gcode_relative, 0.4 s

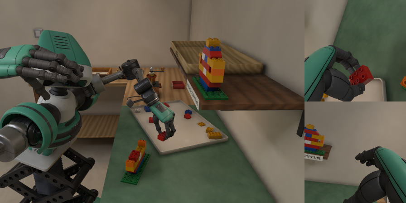R 404 -440 464, 58 42 -70, 80 -12 59, 96, tips 15 -12 123, 21 106 124, 4 106 125, -13 107 122, -28 104 102. L 571 -3 108, 9 15 -99, -86 52 0, 25, tips 15 -27 124, 24 -67 125, 6 -67 126, -10 -42 56, -22 -41 51. Base. Camera 683 -865 621, -17 91 -39, 98 19 1

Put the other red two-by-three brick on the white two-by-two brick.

T2 G91 G1 X-67.4 Y-61.3 Z9.9 A-0.5 B-0.4 C19.2 S10.7
